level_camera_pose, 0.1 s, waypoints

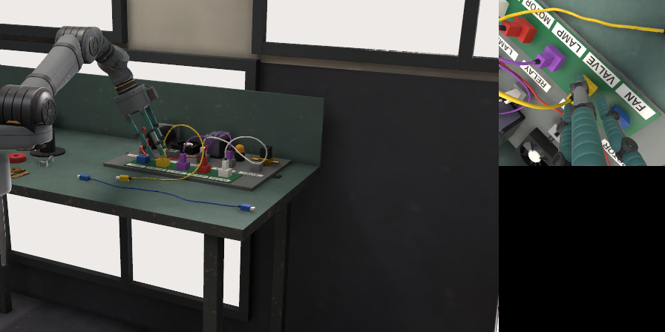R -260 493 1793, 44 90 -3, -49 21 -85, 36. Base. Camera 555, 1 29 96, 100 -3 0
R435623698544590497451521415036 B500500500

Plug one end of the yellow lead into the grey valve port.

R435623697537593509477518404036 B499500500
